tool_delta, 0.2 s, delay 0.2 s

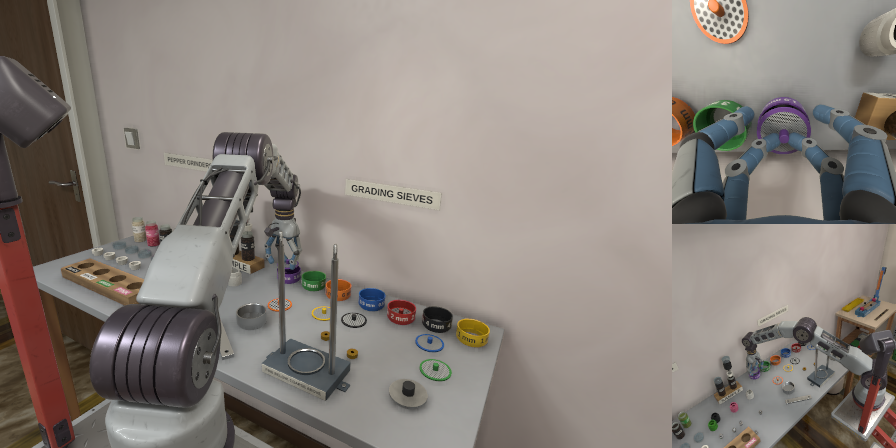R -153 523 1156, 0 100 0, -87 0 49, 65, tips 18 -41 147, 18 41 146, -18 11 148, -18 -12 147. Base. Camera 599, 1 32 95, 100 -3 0

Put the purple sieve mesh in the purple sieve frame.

R497499508500500500501t500501500i500500500m500487495r500514494 B500500500
